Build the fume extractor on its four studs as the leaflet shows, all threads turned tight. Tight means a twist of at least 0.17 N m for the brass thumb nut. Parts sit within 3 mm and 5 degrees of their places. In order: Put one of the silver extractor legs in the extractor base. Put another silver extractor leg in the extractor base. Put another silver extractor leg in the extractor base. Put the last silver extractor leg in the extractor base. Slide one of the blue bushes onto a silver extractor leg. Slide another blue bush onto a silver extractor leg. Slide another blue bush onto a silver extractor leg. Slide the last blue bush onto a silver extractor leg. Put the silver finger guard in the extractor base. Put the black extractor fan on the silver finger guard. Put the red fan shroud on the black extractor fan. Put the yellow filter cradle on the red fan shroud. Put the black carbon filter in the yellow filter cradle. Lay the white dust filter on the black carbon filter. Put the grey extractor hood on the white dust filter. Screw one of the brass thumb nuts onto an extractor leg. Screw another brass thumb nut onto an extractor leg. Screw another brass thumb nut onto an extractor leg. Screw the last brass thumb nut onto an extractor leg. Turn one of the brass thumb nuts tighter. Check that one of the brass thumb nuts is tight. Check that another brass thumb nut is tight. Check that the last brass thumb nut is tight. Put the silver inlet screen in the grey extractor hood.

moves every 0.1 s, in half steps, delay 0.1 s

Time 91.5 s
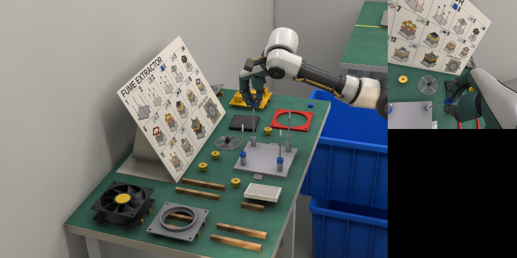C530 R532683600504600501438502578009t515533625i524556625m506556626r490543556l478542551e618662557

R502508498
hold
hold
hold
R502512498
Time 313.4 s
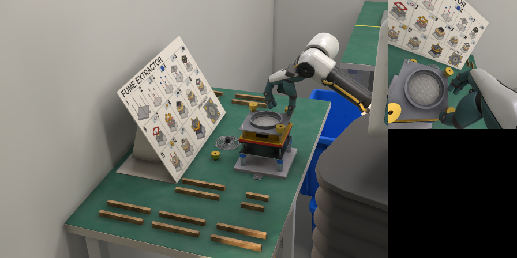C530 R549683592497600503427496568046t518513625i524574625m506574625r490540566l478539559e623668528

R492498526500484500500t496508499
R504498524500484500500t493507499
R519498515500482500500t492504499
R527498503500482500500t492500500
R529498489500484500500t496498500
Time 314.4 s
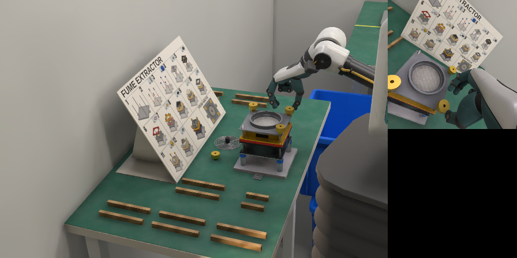C530 R554683592497600502410497544040t508519624i524574625m506574625r490540566l478539559e640661539

R470496481500484500500t507499501
R464498492500484500500t505502500
R466498504500484500500t503505500
R472498515500482500500t501507499
R481498522500482500500t499508499
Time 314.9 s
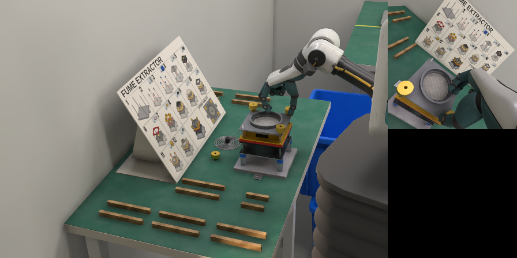C530 R547683589497600501405497530046t519513625i524574625m506574625r490540566l478539559e631663539

R494498523500484500500t496508499
R508498521500484500500t493505500
R523498514500484500500t492501500
R531498505502484500500t493498500
R535498494502484500500t494494500
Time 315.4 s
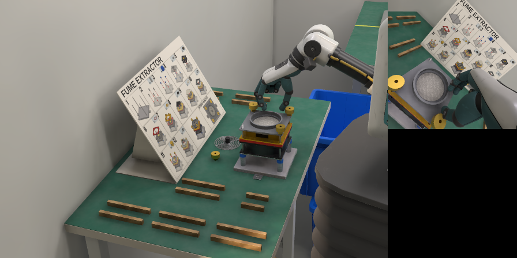C530 R548683594496600500401496516031t516528623i524574625m506574625r490540566l478539559e636658547

R527498489500486500500t497490501
R517500491t500487502
Rt503488502
Rt505491501
Rt505496501
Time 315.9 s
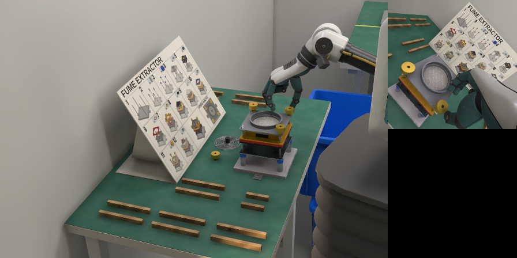C530 R552683593496600500400496508042t511517624i524574625m506574625r490540566l478539559e642654549

hold
Rt503501500
Rt502503500
R498500498t502504500
Rt502504500
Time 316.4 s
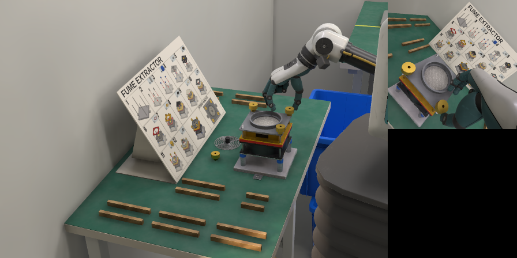C530 R552683593496600500400496509045t515515625i524574625m506574625r490540566l478539559e642654549

R498498498t502505499
Rt502506499
Rt502506499
Rt502506499
R500496490500496500500t502507499
R506496479500490500500
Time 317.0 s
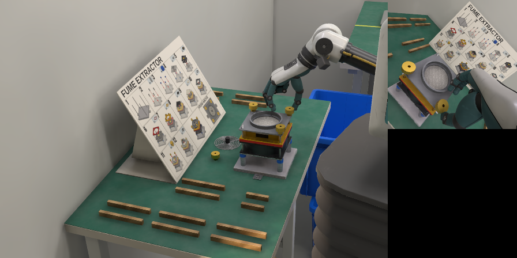C530 R553683593497600500400497508043t515516624i524574625m506574625r490540566l478539559e642654549

R501496471500486500500t502507500
R490496467500484500500t504506500
R478496469500482500500
R468496477500482502500t505509500
R462496490500484502500t503510499
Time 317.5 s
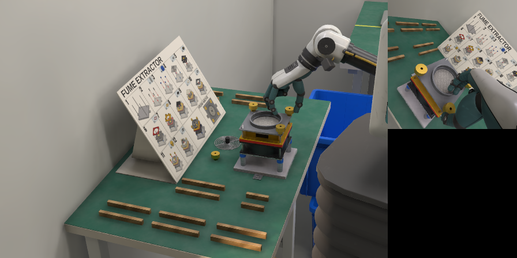C530 R551683586497600500400497493044t518515625i524574625m506574625r490540566l478539559e639656547

R464498502500484500500t500511499
R474498513500484500500t496508499
R487498519500482500500
R501498520500482500500t497496500
R515496518500484500500t498494501
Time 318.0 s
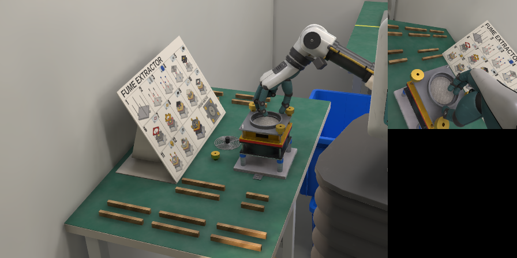C530 R545683589497600500402497480033t517526624i524574625m506574625r490540566l478539559e630657550

R526496510500484500500t499494501
R533496502500484500500t499492501
R533498494500484500500t500489501
R532500484500484498500t503486501
R523500472500484498500t505487501
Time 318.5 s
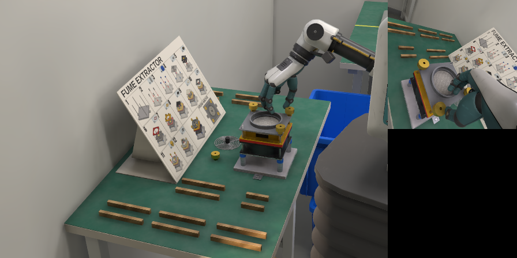C530 R551683591496600499406496466036t510523624i524574625m506574625r490540566l478539559e637651555

R508498464500484500500t507493501
R492496467500484500500
R479496471500484500500t500504500
R472498481500484500500t498506500
R470498489500484500500t497509499
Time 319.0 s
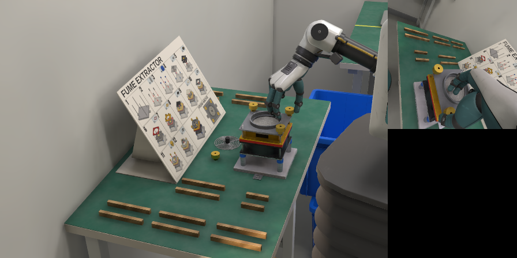C530 R552683583497600499412497453048t518511625i524574625m506574625r490540566l478539559e633654552

R472498501500482500500t495511499
R476496512500482500500t492512499
R486496523500482500500t489509499
R501500528500482500500t489502499
R517500525500484500500t495499500
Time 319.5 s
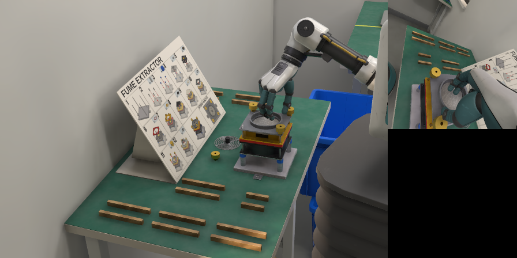C530 R547683586497600498421497439034t513525624i524574625m506574625r490540566l478539559e623655554

R527496518500484500500t500496500
R531494505502484500500t503495501
R532496494502484500500t504495501
R527498493502488498500t505496501
R523498502503494495500t506498501
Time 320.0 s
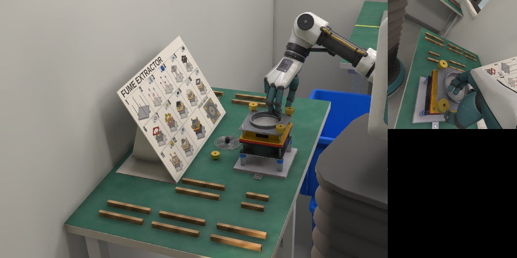C530 R555683588498600498430497429041t513519624i524574625m506574625r490540566l478539559e627652557

R515498505
R507498503504500497500t500501500
hold
hold
hold
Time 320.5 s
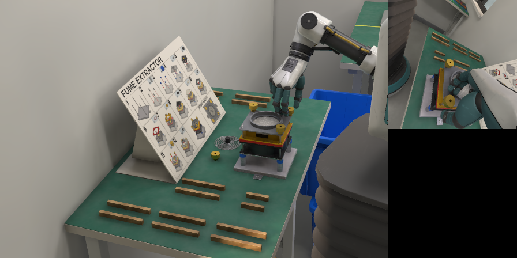C530 R557683589500600500430500428041t515519625i524574625m506574625r490540566l478539559e628651557

hold
hold
hold
R499496496
hold
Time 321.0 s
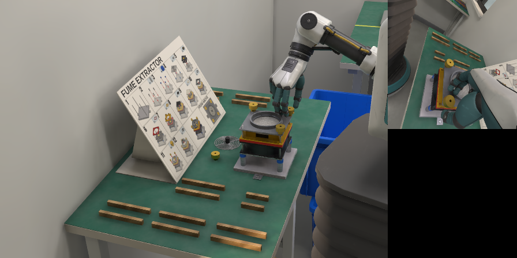C530 R557683589500600500430500428040t515519625i524574625m506574625r490540566l478539559e628651557

hold
R500498498
Rt500503500i500499501m500497500
Rt500504499i500499500m500498499
R500500498t500509499i499497500m500496499r500500498l501500498
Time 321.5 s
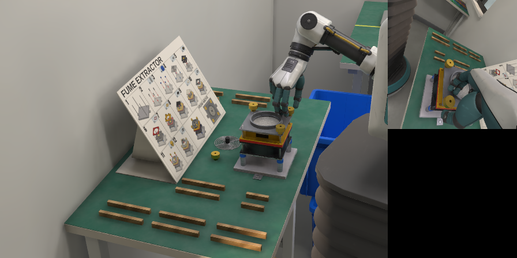C530 R557683589500600500430500428037t515521625i524573626m506572625r490540566l478539559e628651557

Rt501512498i499494499m500495499r500500497
Rt500503500i500495500m500496500r500500501l500500501
Rt500498501i501496500m500497501
Rt499496501i501497501m500497501
Ri500496500m500496500
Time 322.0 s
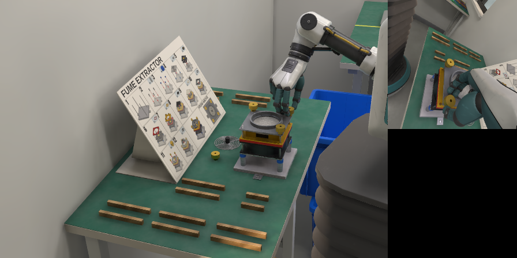C530 R557684589500600500430500428027t515526624i524568625m506568625r490540566l478539560e628651557

Ri500495500m500495500
Ri500494500m500495500
Ri500495500m500496500
Ri500495500m500495500
Rt500503500i500498500m500499500
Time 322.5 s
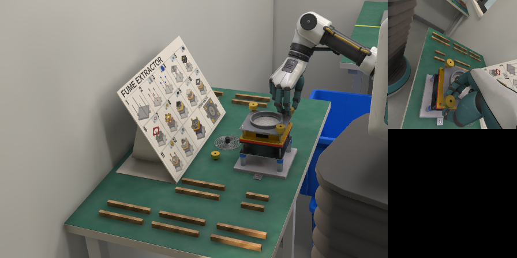C530 R556684589500600500430500428023t515524625i524561626m506562625r490540566l478539560e628651557

Rt501508499i499497499m500498499r500500499l501500499
Rt501512498i499495498m500496498r500500497l501500497
Rt501513496i498494497m500494497
R502496498500502500500i499493497r500500497
R500496498500532500500t501512497i499491498m499492497r500500497l501501497
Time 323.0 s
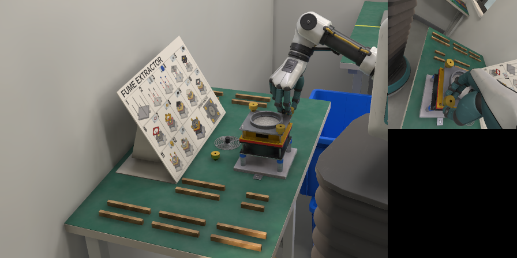C530 R557684589500600500430500429017t515528624i524560625m507561625r490540563l479539557e628651557

R500496498500574500500i499491498
R500496498500600500500r500500497
R500496498500606502500t502512497r500501497l500500498
R498498498502608502500
R498498498502608500500i498494498m500491496r500501497l500500498
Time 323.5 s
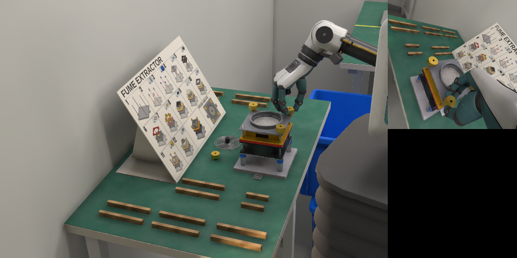C530 R556684589500600500400500491016t514529624i524558625m506562626r490540560l479540554e646652550

R498496500500606500500
R498496500500606500500t503509498i499495498r500501498l500501498
R498496500502604500500
R500496500502604498500t504510497i499495498r500501499
R500498500502606498500t505512497m499490496r500501499l500501499
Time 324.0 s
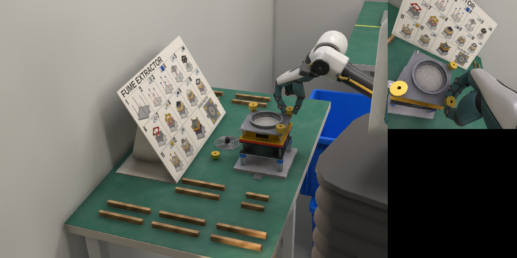C530 R556684589499600499433500574016t513528624i524557625m507562626r490542557l478541552e626669524

R500498500502608498500
R502498500502610498500r499501499
R502498500500610498500
R502498500500610498500
R504498499499610496500
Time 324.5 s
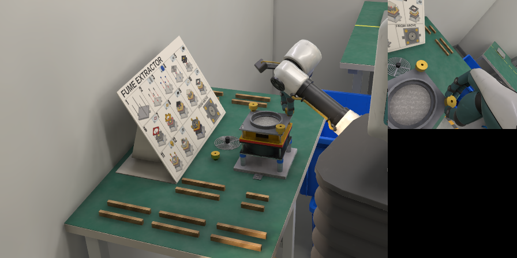C530 R555684590498600500522500598013t516531624i524556624m506563626r490543556l478542551e598669513

R508496497499592496500
R509496494500550498500t500507498i499499500m499488495
Rm499489496
Rt498507498m499487494
R503498493m500486494
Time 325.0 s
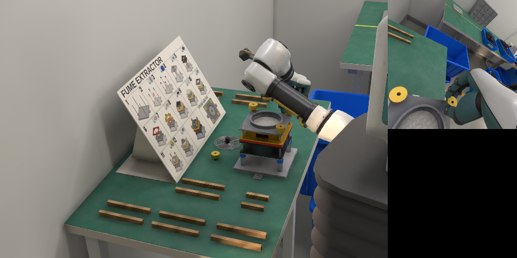C530 R556684591499600501567500574013t519532623i523556625m506563626r489543556l478542551e590666517

Rt497506498m500489495
Rt499502500i500499500m500496499
R503498493498498498500t500499500i500501500m499501500
R503498493498496498500t500497500i500503500m499503500
R503500493498490498500t500495500i500505500m499505500
